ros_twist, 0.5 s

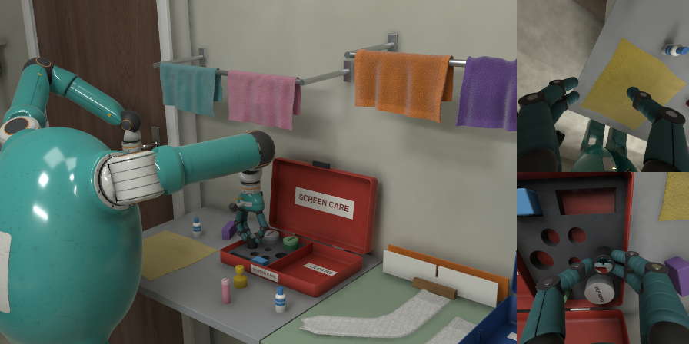R 544 -89 55, 0 1 -100, 0 100 1, 24, tips 0 -22 145, 12 20 147, -12 19 147. L 405 271 154, 1 0 -100, 45 -89 0, 70, tips 0 44 146, 12 -43 147, -12 -43 147. Base. Camera -788 -1342 846, 70 64 -31, 67 -74 -4

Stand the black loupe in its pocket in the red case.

right_twist: {linear: {x: 0.001, y: -0.001, z: -0.014}, angular: {x: 0.00, y: 0.00, z: 0.00}}
right_gripper: {position: 0.009}
right_thumb: {thumb_x: 0.000, thumb_y: 0.000, thumb_z: 0.000}
right_index: {index_x: 0.000, index_y: 0.000, index_z: 0.000}
right_middle: {middle_x: 0.000, middle_y: 0.000, middle_z: 0.000}
left_twist: {linear: {x: 0.000, y: 0.000, z: 0.000}, angular: {x: 0.00, y: 0.00, z: 0.00}}
left_gripper: {position: 0.070}
left_thumb: {thumb_x: 0.000, thumb_y: 0.000, thumb_z: 0.000}
left_index: {index_x: 0.000, index_y: 0.000, index_z: 0.000}
left_middle: {middle_x: 0.000, middle_y: 0.000, middle_z: 0.000}
cmd_vel: {linear: {x: 0.000, y: 0.000}, angular: {z: 0.000}}
